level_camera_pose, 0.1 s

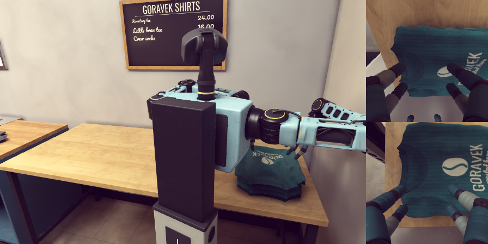R 468 471 907, -41 90 12, 31 2 95, 63, tips 18 -39 131, 19 40 132, -19 40 131, -19 -40 131. L 295 466 971, 24 97 -6, 31 -1 95, 61, tips 19 38 131, 19 -39 131, -19 -40 131, -19 41 131. Base. Camera 668, -1 34 94, 100 3 0
R617618477459590512531502595063t500500500i500500500m500500500r500500500 L574616493524597494531499595061t500500500i500500500m500500500r500500500 B500500500

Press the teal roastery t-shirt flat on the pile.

R616622475459590512531502595054t500505500i500494500m500495500r500505500 L574621490528596492531499595052t500495500i500505500m500505500r500496500
